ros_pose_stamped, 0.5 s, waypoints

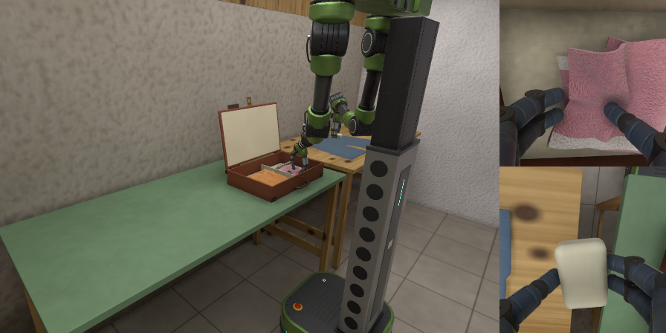R 385 -535 202, -1 0 -100, -18 98 0, 41, tips 0 -29 145, 12 29 146, -12 30 146. L 431 -203 46, 5 0 -100, 100 -8 5, 39, tips 0 30 146, 12 -26 147, -12 -26 147. Base. Camera -458 1186 665, 63 -69 -35, -73 -68 2
right_pose: {position: {x: 0.3848, y: -0.5352, z: 0.2016}, orientation: {x: 0.089, y: -0.996, z: 0.000, w: 0.003}}
right_gripper: {position: 0.0410}
right_thumb: {thumb_x: 0.0000, thumb_y: -0.0287, thumb_z: 0.1450}
right_index: {index_x: 0.0115, index_y: 0.0293, index_z: 0.1462}
right_middle: {middle_x: -0.0115, middle_y: 0.0296, middle_z: 0.1463}
left_pose: {position: {x: 0.4315, y: -0.2032, z: 0.0462}, orientation: {x: 0.735, y: 0.678, z: 0.020, w: 0.019}}
left_gripper: {position: 0.0394}
left_thumb: {thumb_x: 0.0000, thumb_y: 0.0302, thumb_z: 0.1456}
left_index: {index_x: 0.0115, index_y: -0.0263, index_z: 0.1468}
left_middle: {middle_x: -0.0115, middle_y: -0.0264, middle_z: 0.1467}
base: {forward: 0.0000, left: 0.0000, turn_left: 0.000}

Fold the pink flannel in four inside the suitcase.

right_pose: {position: {x: 0.3848, y: -0.5352, z: 0.2019}, orientation: {x: 0.089, y: -0.996, z: 0.000, w: 0.003}}
right_gripper: {position: 0.0262}
right_thumb: {thumb_x: 0.0000, thumb_y: -0.0176, thumb_z: 0.1420}
right_index: {index_x: 0.0115, index_y: 0.0195, index_z: 0.1435}
right_middle: {middle_x: -0.0115, middle_y: 0.0199, middle_z: 0.1444}
left_pose: {position: {x: 0.4345, y: -0.2034, z: 0.0499}, orientation: {x: 0.735, y: 0.678, z: 0.020, w: 0.019}}
left_gripper: {position: 0.0376}
left_thumb: {thumb_x: 0.0000, thumb_y: 0.0284, thumb_z: 0.1455}
left_index: {index_x: 0.0115, index_y: -0.0274, index_z: 0.1467}
left_middle: {middle_x: -0.0115, middle_y: -0.0276, middle_z: 0.1466}
base: {forward: 0.0001, left: -0.0001, turn_left: 0.000}
